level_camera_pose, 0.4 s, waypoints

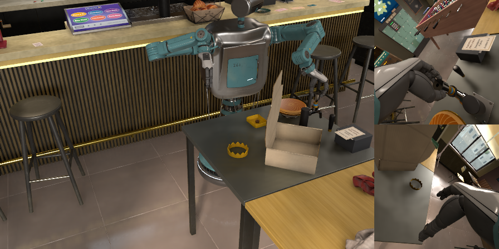R 84 727 1682, 0 100 0, 6 0 -100, 96, tips 15 -12 123, 21 106 124, 4 106 125. L 637 815 1673, -1 100 0, -100 -1 4, 27, tips 14 -25 124, 24 -66 125, 5 -67 125. Base. Camera 997, -2 50 86, 100 3 0
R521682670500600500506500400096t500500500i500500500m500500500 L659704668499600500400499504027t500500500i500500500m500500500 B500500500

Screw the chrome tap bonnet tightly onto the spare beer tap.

L659707668500600500400500504012t501480495i498511497m501509497
